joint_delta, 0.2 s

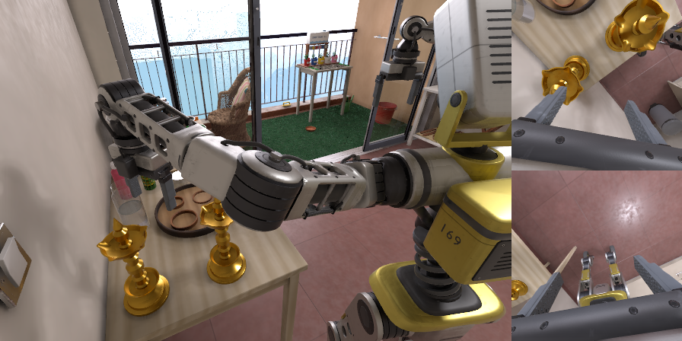R joints 135 19 -103 83 -48 98 -117, 400 -56 416, 0 0 -100, 0 -100 0, 110. L joints 54 133 -53 80 112 -102 -77, 95 656 353, 0 1 -100, -56 -83 -1, 90. Torso joints 466. Base. Camera -357 485 689, 84 -9 -54, -13 -99 -2

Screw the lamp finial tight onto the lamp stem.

R499500500501499499500500 L524530492568516501536500 T501 B500500500
